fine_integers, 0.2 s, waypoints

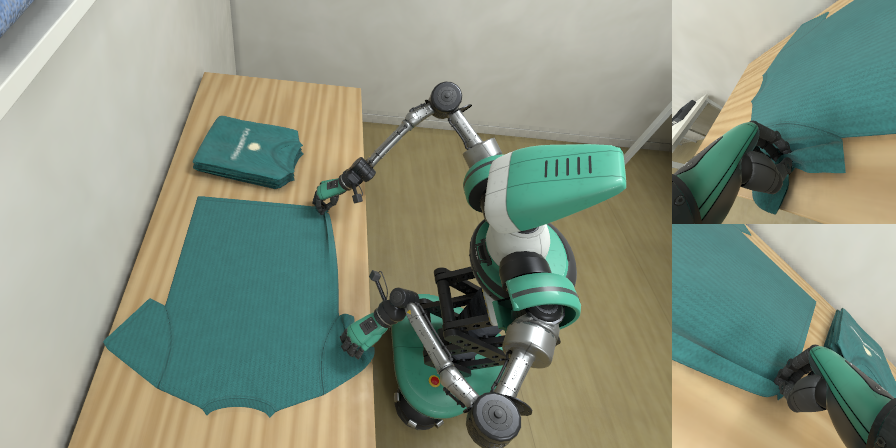R 583 -254 17, 0 0 -100, 100 1 0, 0, tips 15 54 119, 23 57 126, 3 57 125, -12 50 122, -28 51 109. L 493 217 14, 4 2 -100, -86 -50 -4, 0, tips 19 -49 118, 25 -61 125, 5 -56 124, -13 -56 122, -28 -58 109. Base. Camera 662 675 1134, -8 -61 -79, -99 -1 11
58253,-25427,1655,-22091,-22328,74,0,1549,5375,11870,2332,5678,12606,327,5669,12526,-1220,4992,12181,-2792,5145,10946,49263,21669,1425,-26945,15512,-359,0,1912,-4889,11839,2457,-6113,12460,467,-5627,12351,-1266,-5641,12165,-2787,-5835,10947,0,0,0

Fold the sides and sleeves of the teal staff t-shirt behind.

58193,-25506,1172,-22210,-22214,2,0,2071,7867,10139,1908,3112,11323,435,4394,11880,-1220,5150,12178,-2779,5169,10946,49557,21803,1089,-27074,15581,-176,0,2075,-7311,10337,1941,-3762,11547,449,-4703,11952,-1266,-5540,12164,-2787,-5635,10947,1,-1,0
